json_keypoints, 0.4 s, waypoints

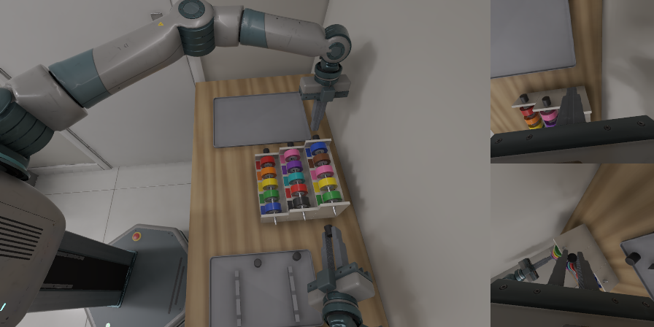R 756 156 933, 9 87 -48, -57 -35 -74, 21. L 725 505 927, 3 -20 -98, 98 18 -1, 0. Base. Camera 575 7 1556, -8 47 -88, 99 11 -3
{"right": {"points": [745.8, 51.5, 990.2, 767.9, 163.4, 947.8, 744.7, 149.2, 917.6]}, "left": {"points": [721.0, 529.2, 1044.9, 734.4, 506.9, 927.3, 714.7, 503.3, 927.5]}, "base": [0.0, 0.0, 0.000]}

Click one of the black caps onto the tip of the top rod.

{"right": {"points": [774.0, 66.5, 940.6, 791.1, 184.1, 920.8, 778.3, 181.6, 905.5]}, "left": {"points": [720.8, 529.3, 1044.9, 734.1, 507.0, 927.3, 714.5, 503.4, 927.5]}, "base": [0.1, -0.2, 0.000]}
